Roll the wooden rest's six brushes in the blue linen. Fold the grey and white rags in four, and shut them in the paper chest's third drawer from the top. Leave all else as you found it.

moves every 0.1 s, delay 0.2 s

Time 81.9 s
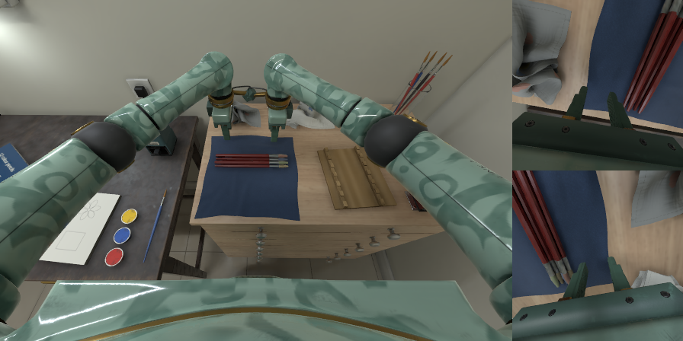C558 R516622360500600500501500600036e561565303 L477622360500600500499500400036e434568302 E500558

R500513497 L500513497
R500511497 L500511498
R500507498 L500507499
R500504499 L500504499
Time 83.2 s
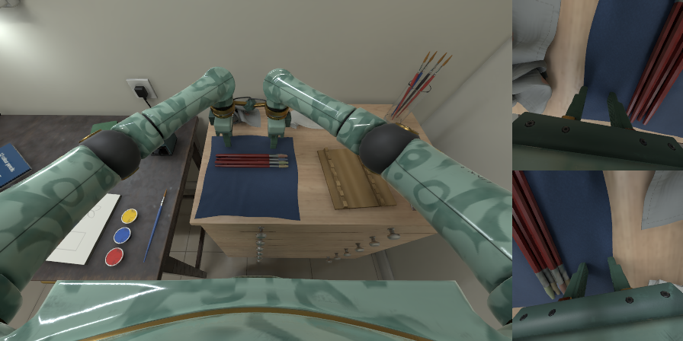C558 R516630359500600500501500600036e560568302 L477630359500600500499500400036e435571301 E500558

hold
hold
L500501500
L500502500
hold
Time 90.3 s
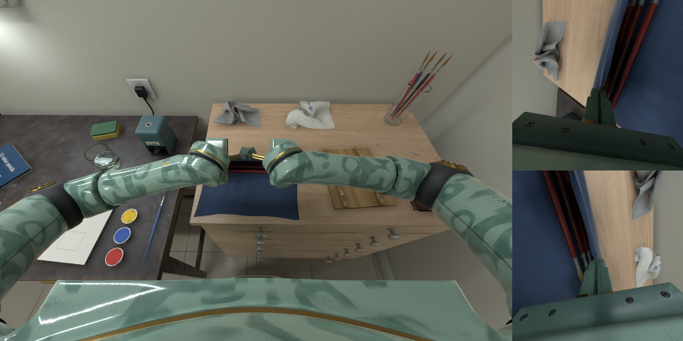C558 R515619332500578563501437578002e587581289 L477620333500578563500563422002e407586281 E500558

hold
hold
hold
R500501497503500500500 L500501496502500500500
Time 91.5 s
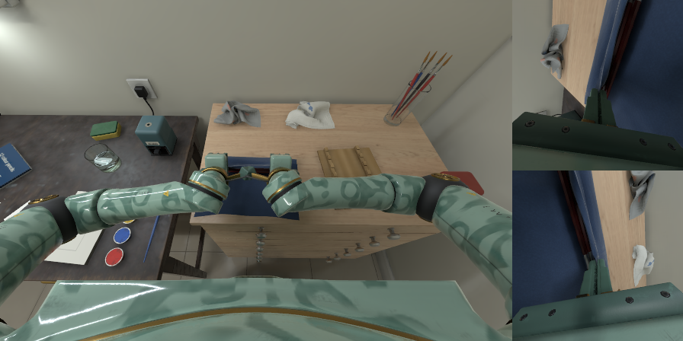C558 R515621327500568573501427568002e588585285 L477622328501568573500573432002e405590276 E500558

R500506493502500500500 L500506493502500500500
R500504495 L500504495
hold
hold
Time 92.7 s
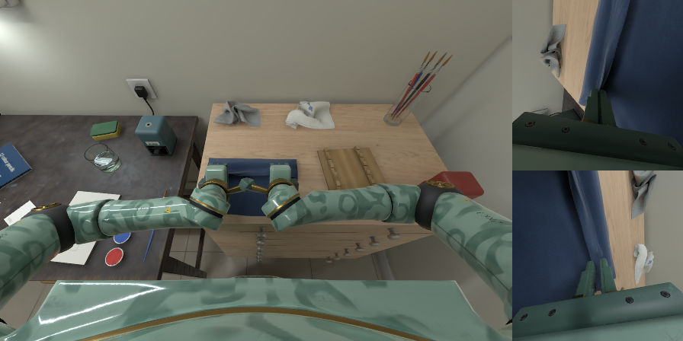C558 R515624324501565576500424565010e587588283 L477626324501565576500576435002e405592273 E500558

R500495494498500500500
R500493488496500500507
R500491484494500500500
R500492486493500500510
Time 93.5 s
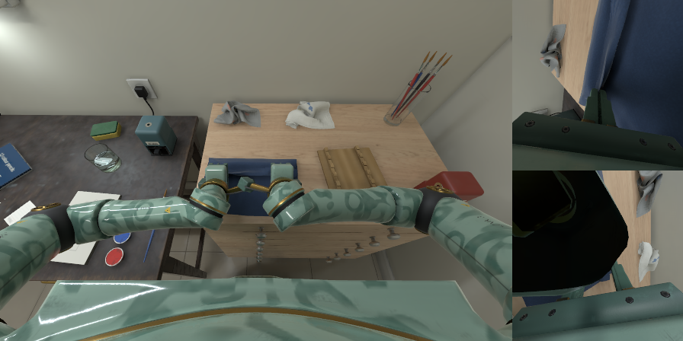C558 R515619319500574568500432574040e587590282 L477626324501565576500576435002e405592274 E500558

R498497508482500500500
R498496508482500500509
R498496509482500500500
R498496509482501500509
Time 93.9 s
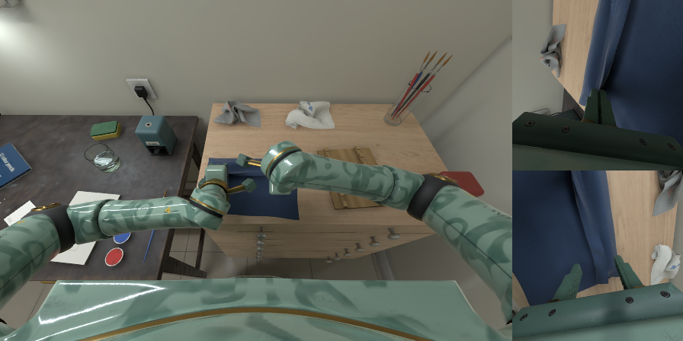C558 R514619322500588547500453588058e584585287 L477626324501565576500576435002e405592273 E500558

R498496508482500501500
R498496508482500501509
R498495508482500500500
R498495507484500500500
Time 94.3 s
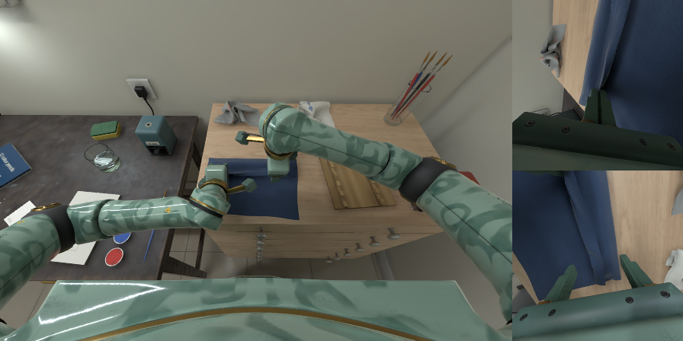C558 R514617326500598522501478598076e581580293 L477626324501565576500576435002e405592273 E500558

R498496504490500500500
hold
hold
hold
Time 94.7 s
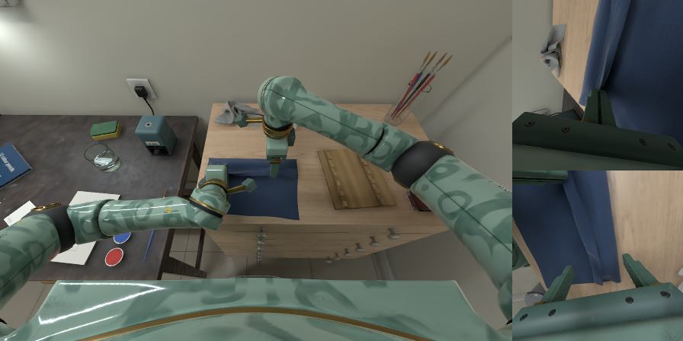C558 R513616329500600500501500600085e577574297 L477626324501565576500576435002e405592273 E500558

hold
R500500500 L500499500500500500510
L500499500500500500505
hold
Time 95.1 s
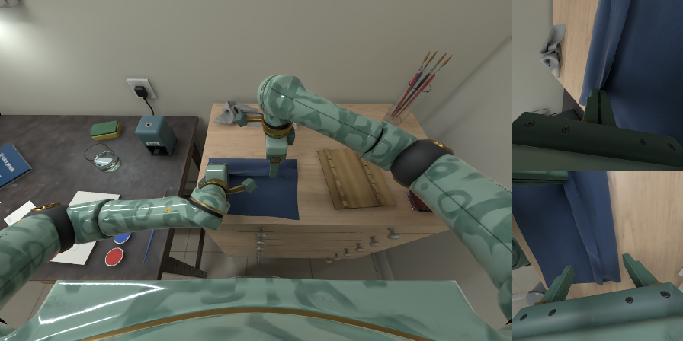C558 R513616329500600500501500600085e577574297 L477626324501565576500576435002e405592273 E500558

L500499500501500500506
hold
hold
L500499500500500500506
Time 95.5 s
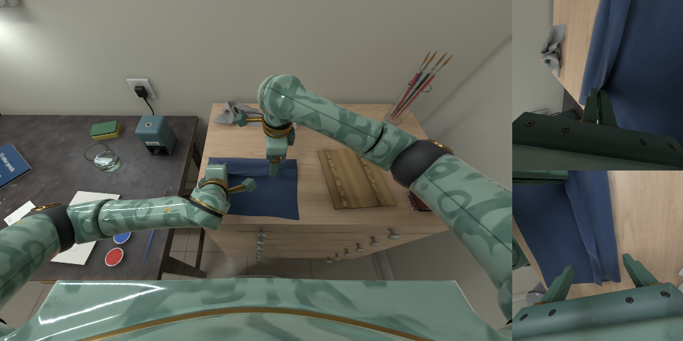C558 R513616329500600500501500600085e576574297 L477625324501564577500577436011e405592273 E500558

hold
L500498499499500500507
L500496493497500500500
L500494487495500500507
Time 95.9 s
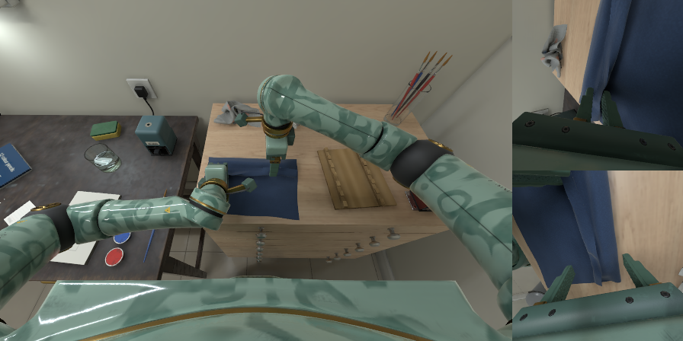C558 R513616329500600500501500600085e576574297 L477625324501564577500577436016e405592273 E500558

L500493484495500500500
R501500500500500500497 L500494486494500500506e503502498
R501501501 L501496496489500501500e505499505
R500502502 L501499507484500501507e508496512
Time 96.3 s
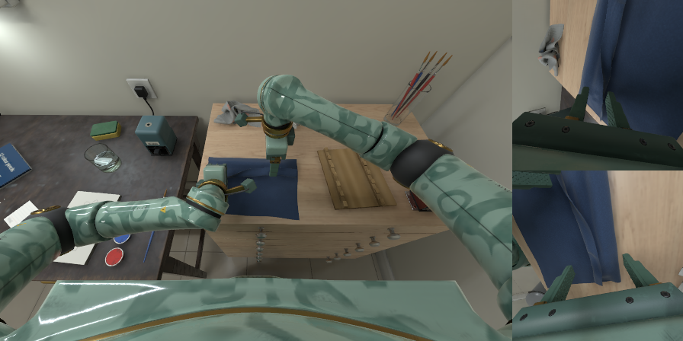C558 R513616329500600500501500600085e576574297 L477623320501568573500573432030e405593272 E500558

R500502502 L502500512482500500500e509494515
R500502502500500500496 L502500512482500500507e510493516
R500502502 L502499512482499500500e511491517
R500503502 L502499511482500500506
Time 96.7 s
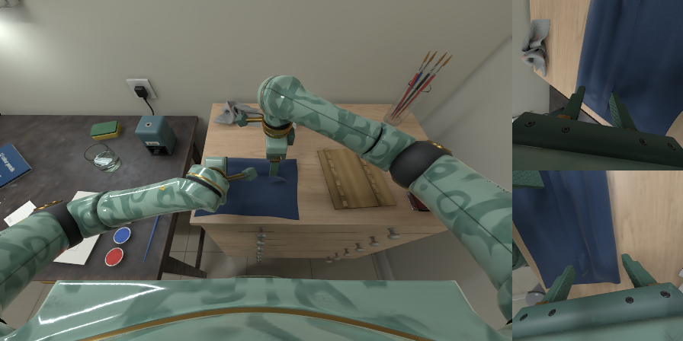C558 R513617330500600500501500600082e576574297 L477622321501582558499558418043e408592276 E500558

R500503502 L502498511482500500500
R500503502500500500495 L502498511482500500507
R500502502 L502498511482500500500
R500502502 L502498511482500500507
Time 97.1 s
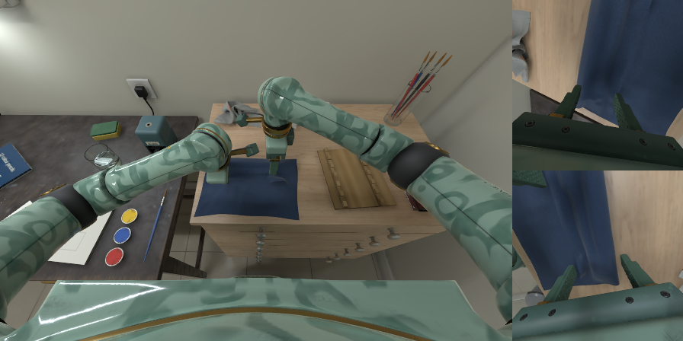C558 R513618331500600500501500600078e576575297 L478622326500594535499535406056e412587283 E500558

R500503502 L502497511483500500500
R500503502 L502497510484500500500
L502498506490500500500
R500500500500500500497 L501499502496500500500
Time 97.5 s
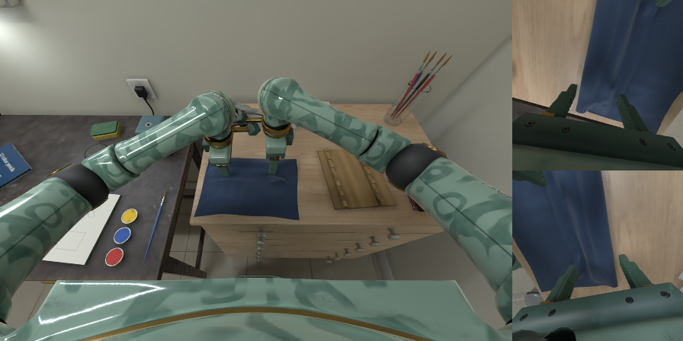C558 R513619332500600500501500600073e575576297 L479622331500600509499509400070e418581291 E500558

L500499499
hold
R500499500
hold
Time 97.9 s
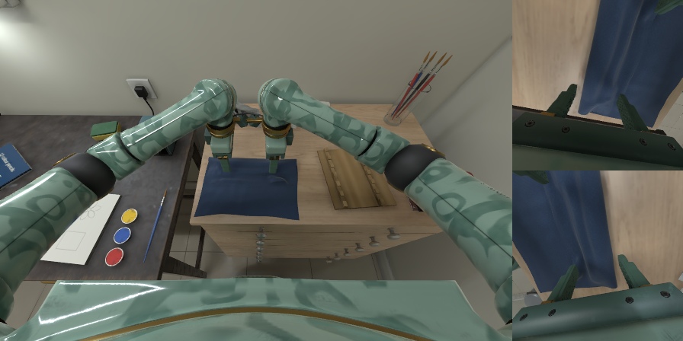C558 R513620333500600500501500600070e575576297 L480621333500600500499500400070e420579294 E500558

hold
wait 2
R500504499500500500503 L500504499500500500503
R500509498500500500506 L500509499500500500506
R500512498e498511493 L500512498
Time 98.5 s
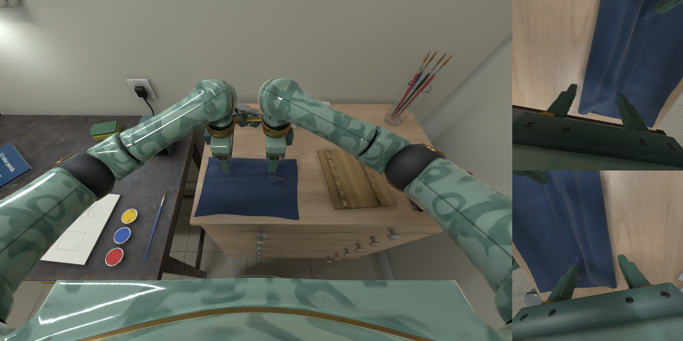C558 R513620333500600500501500600070e575576297 L479621333500600500499500400072e420579294 E500558

R500511499 L500511499
R500510499 L500510499
R500508499 L500507499
R500507499 L500507499
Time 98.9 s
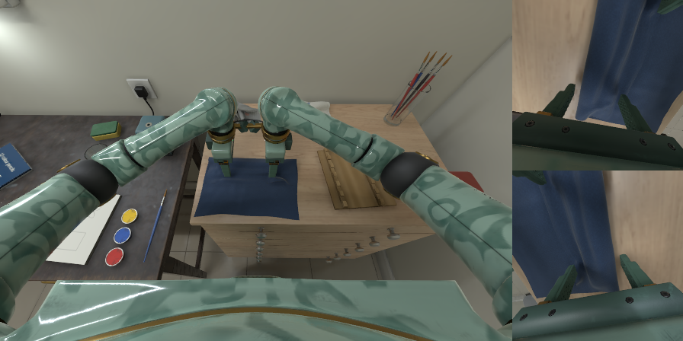C558 R513625332500600499501501600076e574580295 L479626333500600500499500400076e421581292 E500558

R500506499 L500507499
R500506500 L500507500
R500506500 L500505500
R500504500 L500503500
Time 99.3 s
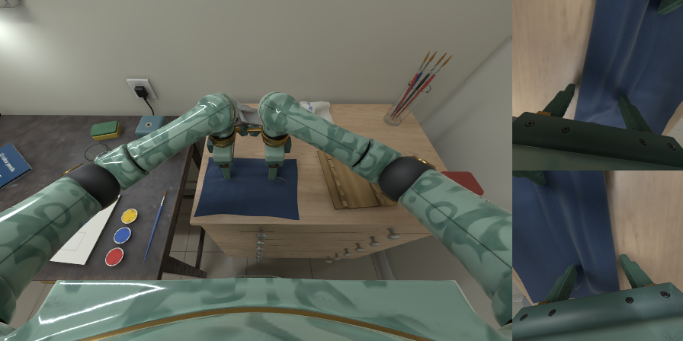C558 R513628332500600500501500600076e573581293 L479630332500600500499500400076e421583291 E500558

R500501499
hold
hold
R500500500500500500497 L500500499500500500497
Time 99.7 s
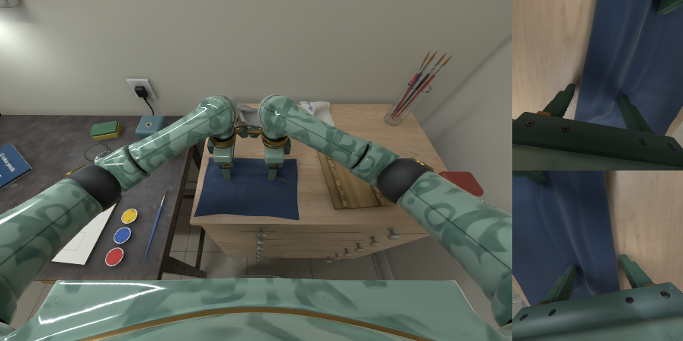C558 R513629332500600500501500600076e573582293 L479631333500600500499500400076e422584290 E500558

hold
L500500500501500500497
L500500500501500500497e502504498
hold
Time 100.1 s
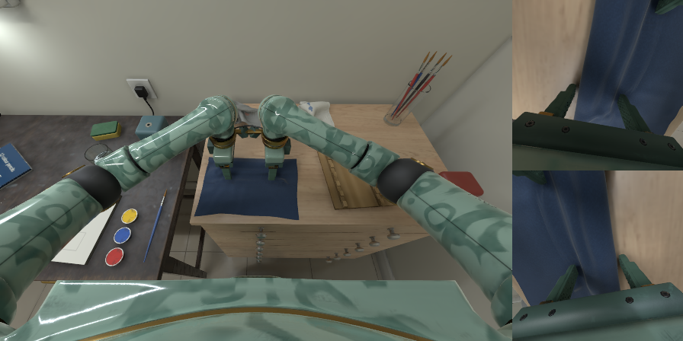C558 R513629332500600500501500600073e573582293 L479631332500600499499499400072e422584290 E500558

hold
R500499499500500500497
L500500500500500500497
R500500500500500500497
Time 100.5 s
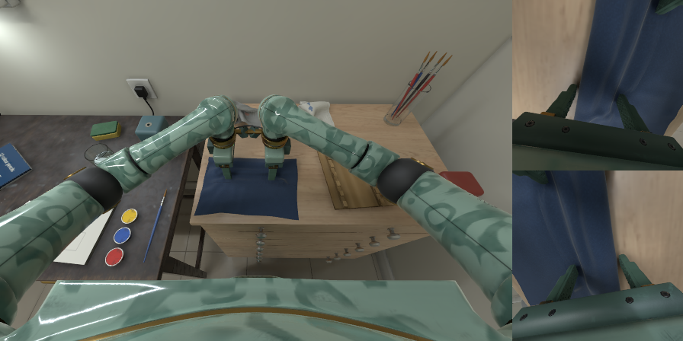C558 R513629332500600500501500600073e573582293 L479631332500600500499500400070e422585290 E500558

hold
R500500500500500500497
R500499499
hold
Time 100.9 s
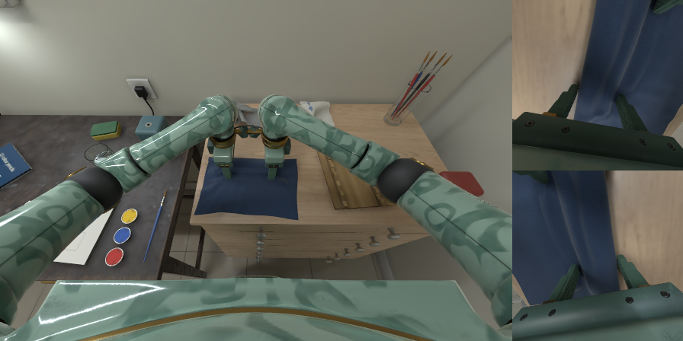C558 R513629332500600499501501600064e573582293 L479631332500600500499500400067e422585290 E500558

R500499500500500500497 L500500499500500500497
hold
R500500500500500500497 L500500500501500500497
hold
